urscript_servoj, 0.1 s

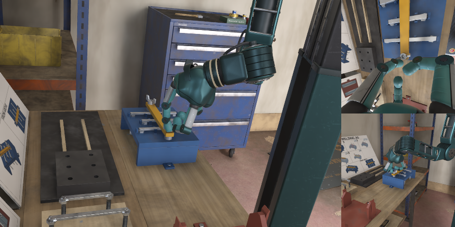R joints -84 2 107 -66 -100 -106, 272 281 102, 42 -6 -91, -90 13 -42, 13, tips 0 6 149, 17 10 112, -17 10 113. Torso joints 737. Base. Camera 213 987 442, 7 -91 -40, -98 -14 13
servoj([-1.4630, 0.0334, 1.8614, -1.1606, -1.7397, -1.8487])
rq_move(232)
set_thumb([0.000, 0.006, 0.149])
set_index([0.017, 0.010, 0.112])
set_middle([-0.017, 0.010, 0.113])
set_torso([0.737])
set_base([0.000, 0.000, 0.0000])

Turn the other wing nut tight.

servoj([-1.4247, 0.0052, 1.8902, -1.1513, -1.7054, -1.8640])
rq_move(238)
set_thumb([0.000, 0.000, 0.152])
